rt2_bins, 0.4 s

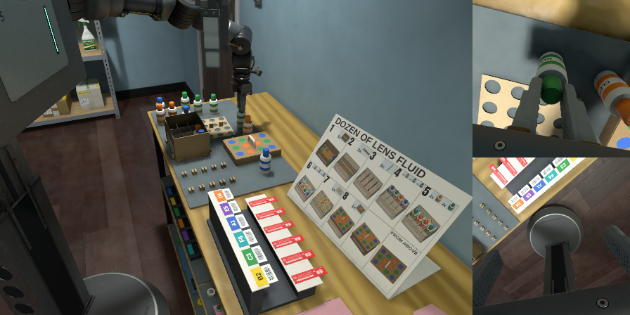R 520 -82 562, 0 0 -100, 0 -100 0, 110. L 509 630 100, 0 0 -100, 45 -89 0, 21. Base. Camera 599 -632 730, -7 81 -58, 100 9 1

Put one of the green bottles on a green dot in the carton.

0 128 128 128 128 128 128 0 127 127 138 128 128 128 255 128 128 128
